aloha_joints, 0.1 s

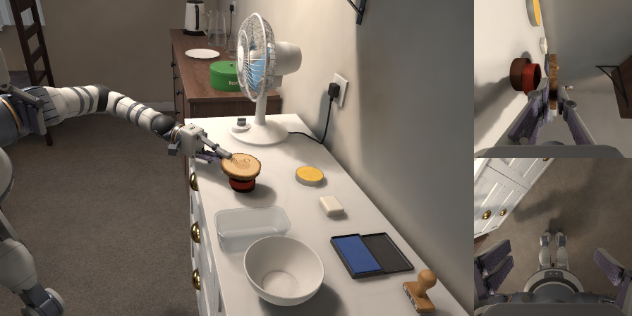R joints 164 6 86 69 -43 -108 69, 343 4 1091, 0 0 -100, 0 -100 0, 120. L joints 144 119 52 117 -131 -1 113, 447 486 875, 100 -5 -8, 8 -1 100, 11. Torso joints 370. Camera 889 -194 1371, -44 73 -52, 84 54 5
[2.510, 2.081, 0.903, 2.043, -2.295, -0.022, 1.975, 0.09, 2.857, 0.102, 1.503, 1.196, -0.747, -1.885, 1.204, 1.00, 0.370]

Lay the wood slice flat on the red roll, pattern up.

[2.551, 2.093, 0.808, 2.000, -2.301, 0.047, 1.945, 0.00, 2.857, 0.102, 1.503, 1.198, -0.747, -1.885, 1.205, 1.00, 0.370]
